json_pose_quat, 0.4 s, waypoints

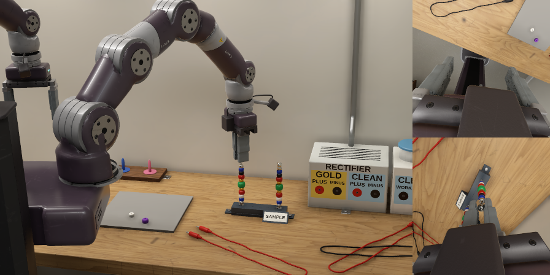R 425 -508 165, 1 -1 -100, 91 42 0, 13. L 351 -4 316, 0 0 -100, 0 -100 0, 94. Base. Camera -1230 -461 823, 94 2 -34, 1 -100 -3
{"right": {"position": [0.425, -0.508, 0.165], "rotation": [0.004, 0.540, 0.841, -0.001], "gripper": 0.013}, "left": {"position": [0.351, -0.004, 0.316], "rotation": [0.001, -1.000, 0.000, 0.001], "gripper": 0.094}, "base": [0.000, 0.000, 0.000]}

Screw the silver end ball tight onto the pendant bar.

{"right": {"position": [0.425, -0.507, 0.154], "rotation": [0.003, 0.540, 0.841, 0.000], "gripper": 0.011}, "left": {"position": [0.351, -0.003, 0.316], "rotation": [0.001, -1.000, 0.000, 0.000]}}
